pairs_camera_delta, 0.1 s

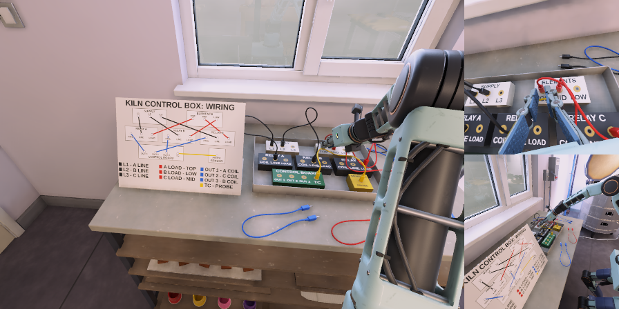R 360 -37 857, -7 15 99, 99 -6 9, 17. Base. Camera 589, 0 -77 -63

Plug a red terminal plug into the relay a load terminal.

position x=+2 y=-4 z=-29 rotation rx=-0.1 ry=-0.1 rz=+0.0 grip=+1 | base forward=+0 left=+0 turn_left=+0.0
